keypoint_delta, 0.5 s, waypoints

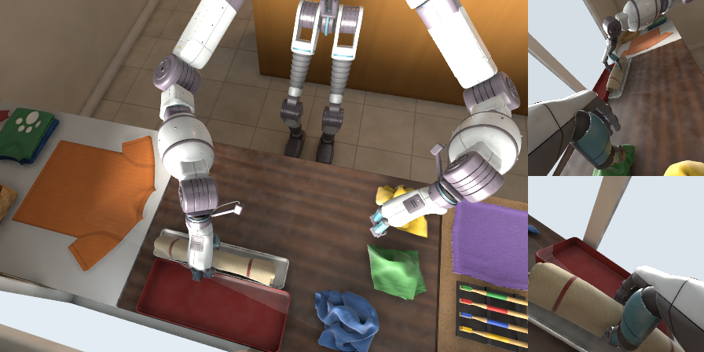R -214 958 213, 1 100 4, -24 4 -97, 43, tips 21 21 153, 30 84 155, 6 84 155. L 279 869 286, 1 100 0, 94 -1 35, 30, tips 22 -33 153, 30 -84 155, 6 -83 155. Base. Camera 1812, -6 89 45, 100 7 0

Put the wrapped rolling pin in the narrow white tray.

R505516520496502479503499507t503538490i500476492m500487495 L500500500504499502496500499t500500500i500500500m500500500 B500500500
